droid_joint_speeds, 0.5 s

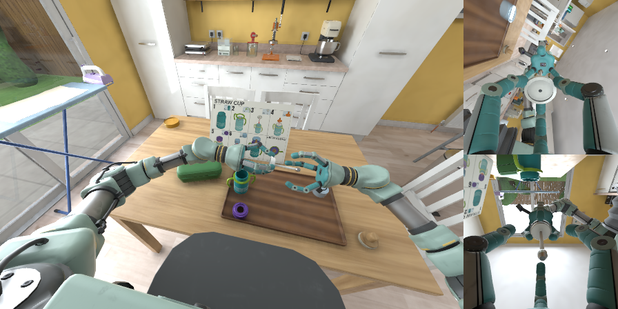R joints 40 47 -43 95 -55 67 20, 481 -106 224, 1 100 0, -87 1 49, 91, tips 0 -54 146, 46 27 147, -46 27 147. L joints 55 37 -65 100 -53 42 -25, 482 -33 228, -1 -100 -7, 86 -4 51, 47, tips 0 31 146, 28 -16 147, -27 -16 146. Torso joints 319. Base. Camera 107 17 609, 71 15 -69, 21 -98 0

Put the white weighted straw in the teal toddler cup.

[0.17, -0.15, -0.43, -0.22, 0.19, -0.08, 1.41, 0.34, 0.000, 0.000, 0.000, 0.000, 0.000, 0.000, 0.000, 0.000, 0.000, 1.23, -0.01, -0.70, -0.03, -0.68, 0.68, 0.87, 0.77, 0.000, 0.000, 0.000, 0.000, 0.000, 0.000, 0.000, 0.000, 0.000, 0.001, 0.000, 0.000, 0.000]
